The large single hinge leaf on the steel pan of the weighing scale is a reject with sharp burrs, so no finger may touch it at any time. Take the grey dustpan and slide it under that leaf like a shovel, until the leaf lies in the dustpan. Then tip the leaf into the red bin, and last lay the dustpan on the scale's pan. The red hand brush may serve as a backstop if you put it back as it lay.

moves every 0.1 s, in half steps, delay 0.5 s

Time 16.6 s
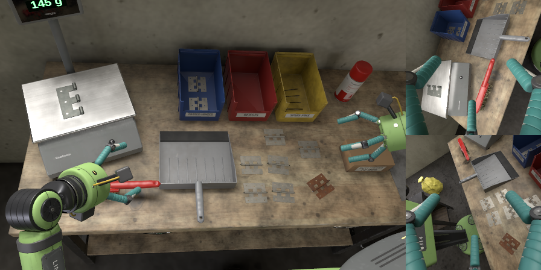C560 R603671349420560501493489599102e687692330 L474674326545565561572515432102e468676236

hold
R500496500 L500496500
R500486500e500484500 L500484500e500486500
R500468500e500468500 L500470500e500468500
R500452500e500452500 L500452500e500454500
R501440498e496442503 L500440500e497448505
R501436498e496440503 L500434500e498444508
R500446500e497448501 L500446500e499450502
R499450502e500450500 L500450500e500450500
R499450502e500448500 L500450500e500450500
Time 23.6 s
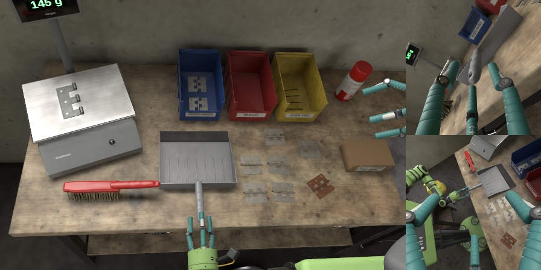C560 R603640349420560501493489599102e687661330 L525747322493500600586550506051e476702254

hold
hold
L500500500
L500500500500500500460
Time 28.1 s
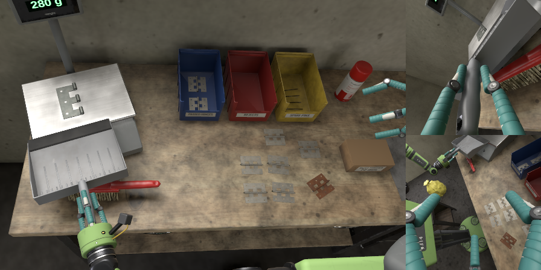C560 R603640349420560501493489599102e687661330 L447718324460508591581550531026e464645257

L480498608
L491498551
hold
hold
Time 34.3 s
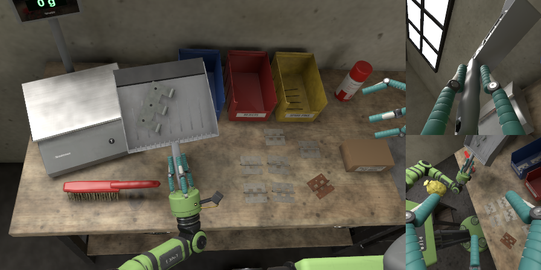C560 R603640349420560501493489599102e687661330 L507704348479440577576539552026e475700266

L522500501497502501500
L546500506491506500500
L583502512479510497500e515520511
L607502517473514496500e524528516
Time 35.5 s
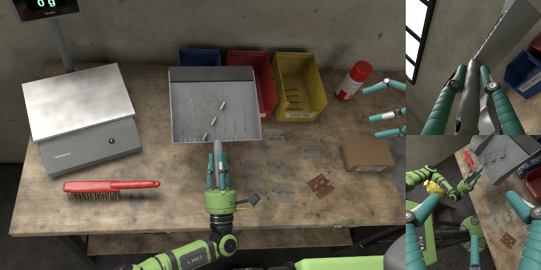C560 R603640349420560501493489599102e687661330 L535704352490457590583546531026e481708270

L564478557465510499500e551500579
L540460541467506500500
L519444526469502501500
L507436519471502502500
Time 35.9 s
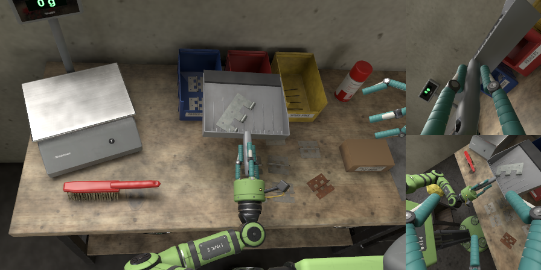C560 R603640349420560501493489599102e687661330 L556705361499482598586550511026e492716278

L502432519471502502500
L503432521471500502500e529446584
L505430527471500502500e522422594
L503430532472500502500e514400593
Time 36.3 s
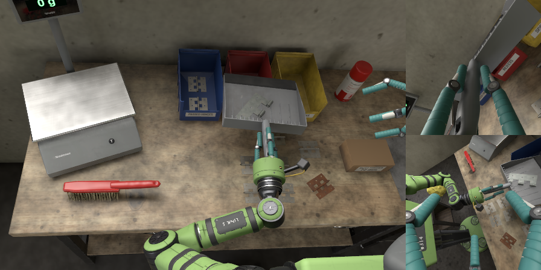C560 R603640349420560501493489599102e687661330 L568703372505507600586550492026e501717293

L503430537472500502500e507388585
L501432540470500503500e505382573
L501434545470500503500e504378562
L503438546471500502500e506382549
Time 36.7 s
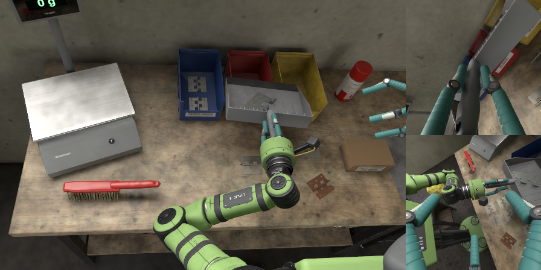C560 R603640349420560501493489599102e687661330 L569693375506526596586548482026e507710307

L503446541475500501500e508400535
L502456534482500500500e505416522
L501472521491500500500e499446511
Le498476504
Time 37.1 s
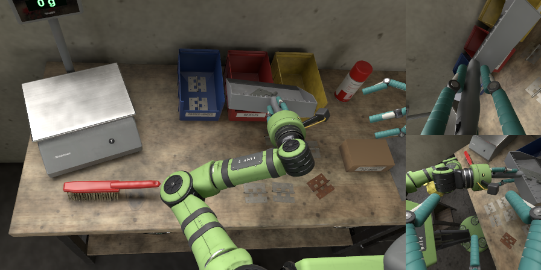C560 R603640349420560501493489599102e687661330 L570680381505548587585544471026e509692323

hold
L498500499
hold
hold
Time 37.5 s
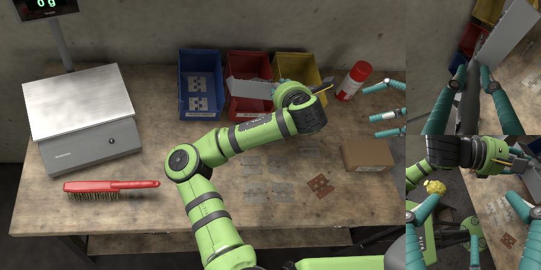C560 R603640349420560501493489599102e687661330 L570671389505564576584539462026e511673330

L500506491507500499500e487502494
L499518479516498499500e471506486
L497536463528498498500e458526476
L495550454537500497500e452546466
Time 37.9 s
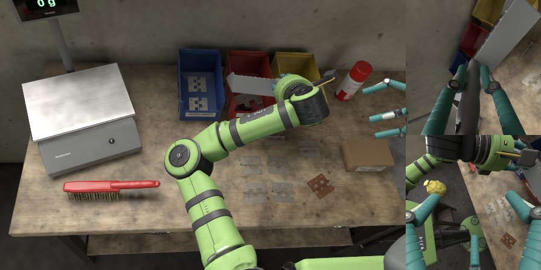C560 R603640349420560501493489599102e687661330 L570670390505565576584538462026e511670330

L493562448541500497500
L490568451543500498500
L479574455541498497500
L467578458543498498500e451584426
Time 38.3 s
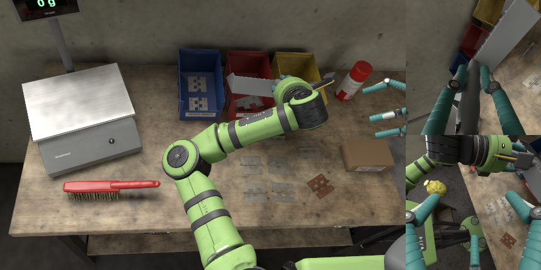C560 R603640349420560501493489599102e687661330 L570670390505564577584539463026e509670329

L453582460543496498500e444582412
L438582462542494500500
L420576469539490501500
L405568477533490500500
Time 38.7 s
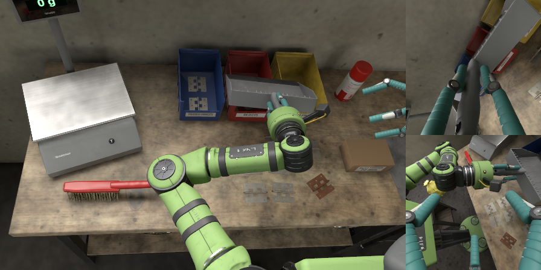C560 R603640349420560501493489599102e687661330 L569681381505542591585545474026e500680323

L389550487523488502500
L377530493513486501500
L370516499506484501500
L368508500504484500500
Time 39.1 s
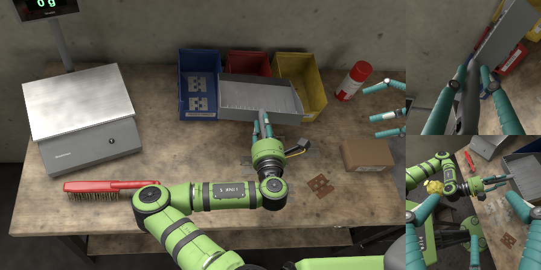C560 R603640349420560501493489599102e687661330 L562696374503517598586549489026e491694309

L369508500504484500500
L369506502504484502500
L369506502504484502500
L366506503504484502500
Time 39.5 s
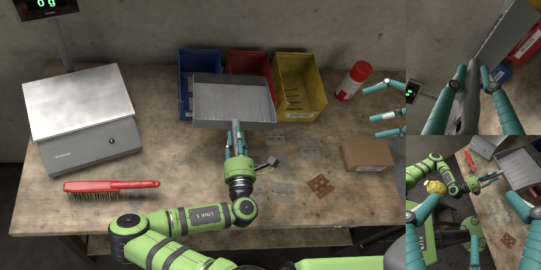C560 R603640349420560501493489599102e687661330 L543706371497502600586550501026e479694293

L368508504504484500500
L368508504504484502500
L369508502502484501500
L367506497502484501500
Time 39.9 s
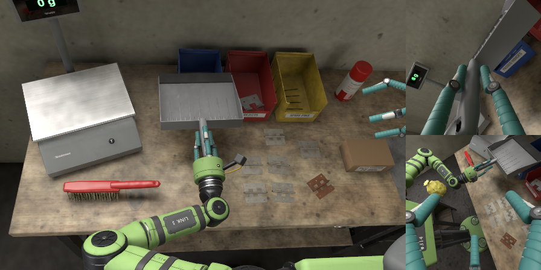C560 R603640349420560501493489599102e687661330 L523708371489501599586550509026e470685281

L369504487502484501500
L371504474502484501500
L374502463502482501500
L376502457502482501500
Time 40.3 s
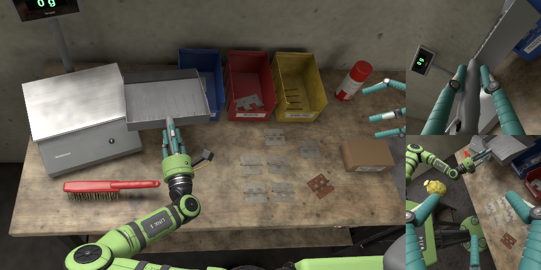C560 R603640349420560501493489599102e687661330 L497710372479500598585550518026e465677272

L378506467502484501500
L384516488502488501500
L396532520502492501500
L413540545
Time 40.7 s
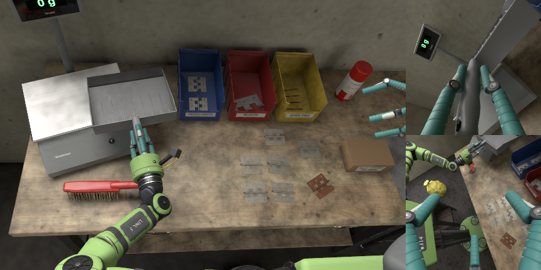C560 R603640349420560501493489599102e687661330 L477711372472501596583550524026e463670266

L439544549
L462538539e510538540
L484524521
L497508507502500501524
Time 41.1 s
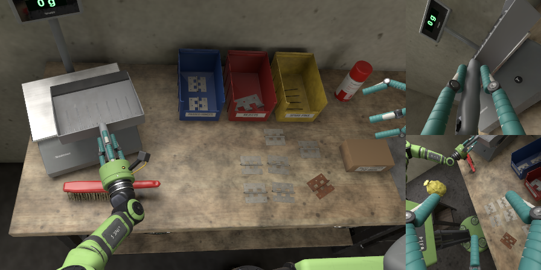C560 R603640349420560501493489599102e687661330 L453713365462501593580550532026e463665262

L502500501
L503500499
hold
hold
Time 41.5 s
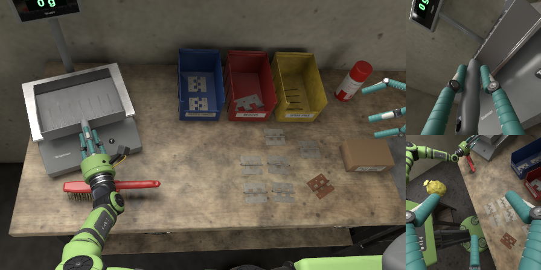C560 R603640349420560501493489599102e687661330 L439720373461501592580550534026e464673268

hold
hold
hold
L507500486500500500516
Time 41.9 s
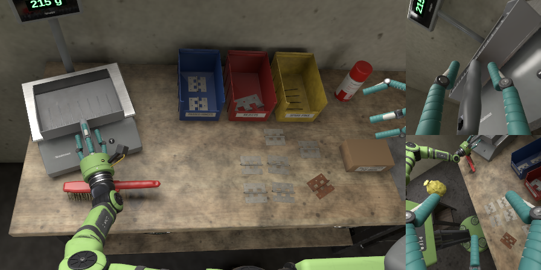C560 R603640348420560501493489599102e687661330 L439721373461500592580550534051e464674270

L514500469
L522500448
L527500433
L531498424
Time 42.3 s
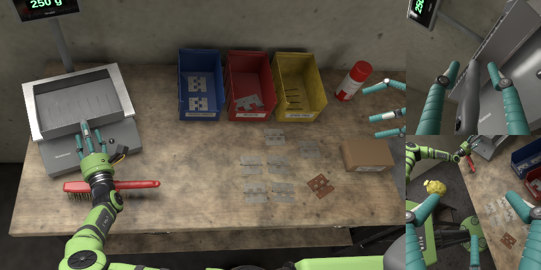C560 R603640349420560501493489599102e687661330 L439721374461500592580550534050e464674270

L532492422
L532474427
L528454436
L523448451
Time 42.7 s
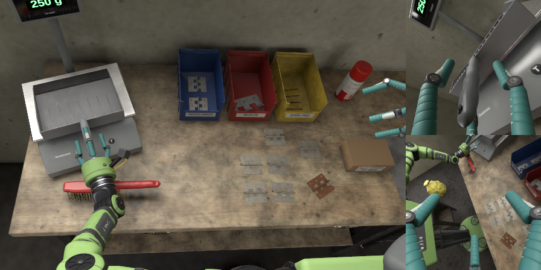C560 R603640349420560501493489599102e687661330 L441721369461500592580550534066e464672267

L515452467
L509470482
hold
hold
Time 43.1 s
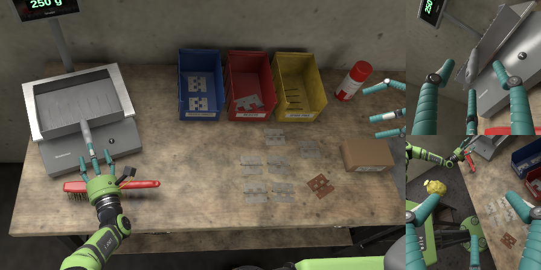C560 R603640349420560501493489599102e687661330 L446720358461500592580550534066e463665260

hold
hold
hold
hold
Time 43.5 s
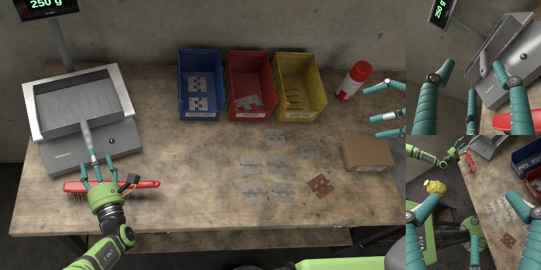C560 R603640348420560501493489599102e687661330 L450712349461500592579550534066e463656254

L504490491
L509476480
L515458463
L520446452
L520448452
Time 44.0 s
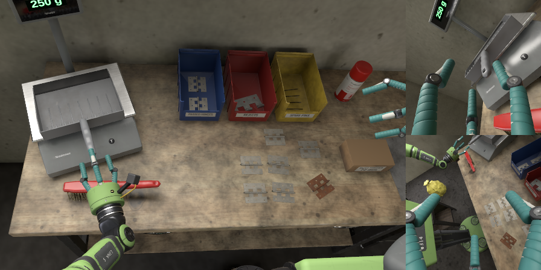C560 R603640349420560501493489599102e687661330 L450711349461500592580550534066e463656254

L518460462
L510478478
L503490493
hold
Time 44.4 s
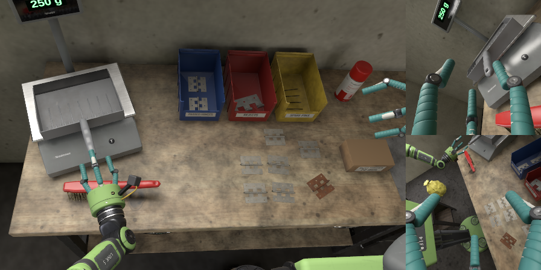C560 R603640349420560501493489599102e687661330 L451709347461500592580550534066e463652252

hold
hold
hold
hold
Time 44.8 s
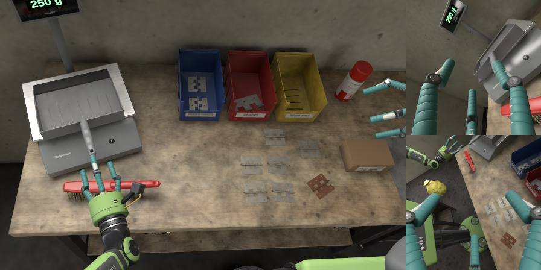C560 R603640348420560501493489599102e687661330 L454701339461500592580550534066e465644247

hold
hold
hold
hold
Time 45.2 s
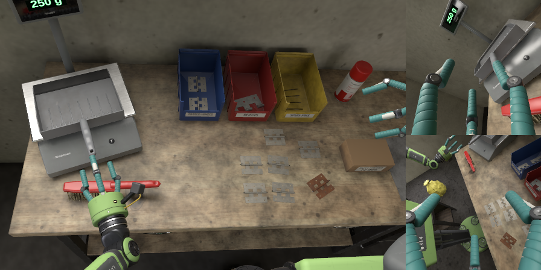C560 R603640349420560501493489599102e687661330 L454700339461500592580550534066e465643246

hold
hold
hold
hold
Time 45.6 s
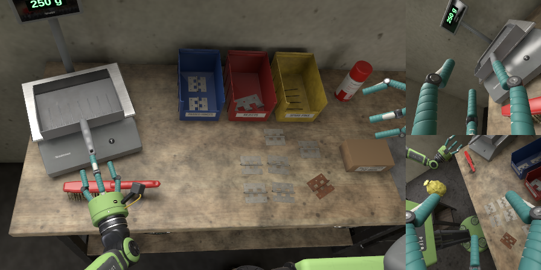C560 R603640349420560501493489599102e687661330 L454700339461500592580550534066e465643246

hold
hold
hold
hold
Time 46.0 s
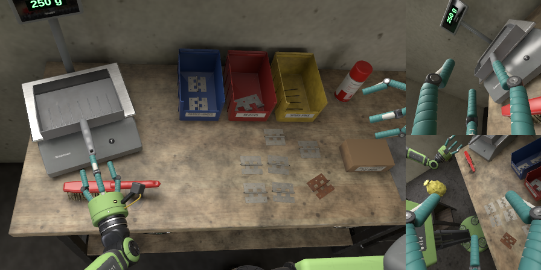C560 R603640349420560501493489599102e687661330 L454700339461500592580550534066e465643246

done
